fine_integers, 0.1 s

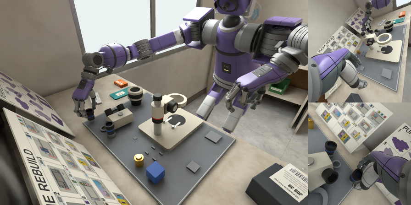R 721 -275 72, 0 0 -100, 92 38 0, 48, tips 15 16 124, 24 78 126, 6 78 126, -10 40 66. L 445 239 216, 0 0 -100, -77 64 0, 54, tips 15 -12 124, 23 -81 125, 6 -82 125, -10 -40 66. Base. Camera 932 361 514, -58 -60 -55, -72 69 -1
72140,-27529,7226,-17431,-26128,-21,4761,1504,1556,12447,2423,7819,12555,611,7816,12579,-995,4008,6583,44514,23916,21563,13314,-28449,-38,5425,1490,-1226,12420,2329,-8143,12526,624,-8160,12504,-992,-3994,6586,0,0,0

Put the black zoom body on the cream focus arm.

72094,-27510,8326,-17430,-26128,-22,4770,1517,1485,12451,2420,7880,12555,610,7861,12574,-993,4009,6593,44513,23916,21562,13314,-28449,-37,5477,1493,-1145,12446,2337,-8171,12525,620,-8145,12502,-991,-3994,6596,-12,4,2
